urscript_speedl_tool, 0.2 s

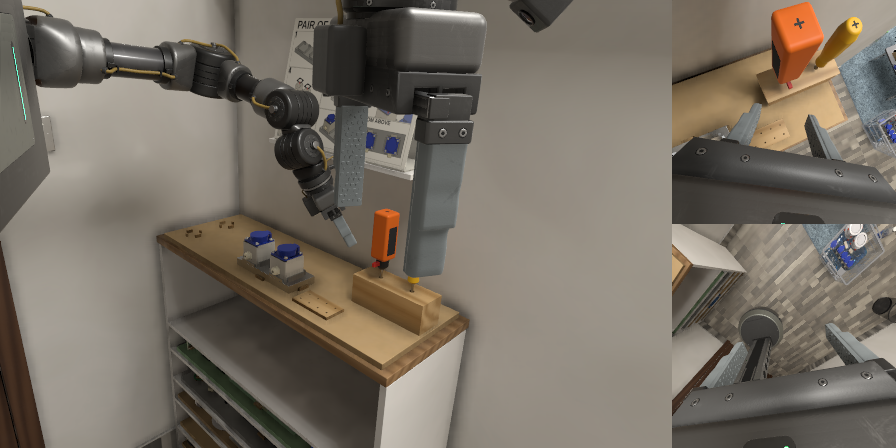R 34 103 292, 0 100 0, 32 0 -95, 110. L 40 374 936, 49 86 10, 19 0 -98, 62. Base. Camera 570, 2 35 94, 100 -5 0

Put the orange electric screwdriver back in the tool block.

halt
